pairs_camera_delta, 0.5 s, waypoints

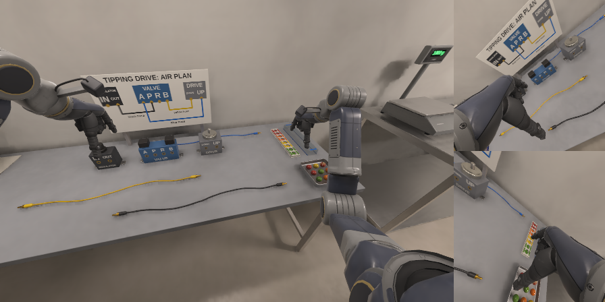R 292 -59 654, 5 74 67, -18 -65 74, 72, tips 15 -12 123, 16 105 124, 6 43 75, -10 40 66, -21 39 60. L -337 -29 450, 0 77 64, 17 63 -76, 72, tips 15 12 123, 16 -105 124, 6 -43 75, -10 -40 66, -21 -39 60. Base. Head -10 40. Camera 596, 0 -77 -64

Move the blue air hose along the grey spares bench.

R: position x=+0 y=+0 z=+0 grip=-1 thumb thumb_x=+0 thumb_y=+0 thumb_z=+0 index index_x=+0 index_y=+0 index_z=+0 middle middle_x=+0 middle_y=+0 middle_z=+1 ring ring_x=+0 ring_y=+0 ring_z=+1 little little_x=+0 little_y=+0 little_z=+0 | L: position x=+0 y=+0 z=+0 rotation rx=+0.1 ry=+0.0 rz=+0.0 thumb thumb_x=+0 thumb_y=+0 thumb_z=+0 index index_x=+0 index_y=+0 index_z=+0 middle middle_x=+0 middle_y=+0 middle_z=+0 ring ring_x=+0 ring_y=-1 ring_z=+0 little little_x=-1 little_y=+0 little_z=+0 | base forward=+121 left=-3 turn_left=+1.3
